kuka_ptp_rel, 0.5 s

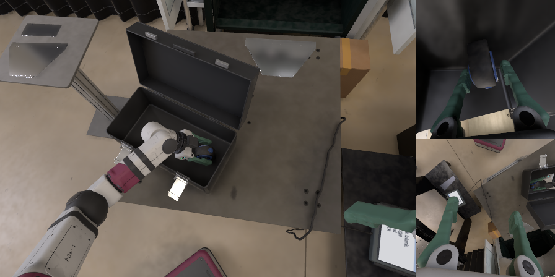R joints 114 2 8 -154 115 -153, 508 51 502, 0 0 -100, 0 100 0, 100. L joints 8 41 73 70 -59 -53, 459 426 49, 51 -35 -79, 57 82 0, 58. Torso joints 810. Camera 373 181 799, 15 35 -93, 81 -57 -9

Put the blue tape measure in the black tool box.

R: PTP_REL {A1 0.77, A2 0.08, A3 -1.84, A4 0.01, A5 -0.96, A6 -0.56}
L: PTP_REL {A1 -4.83, A2 9.50, A3 22.53, A4 0.26, A5 -4.58, A6 19.70}
L: GRIP(85.1)
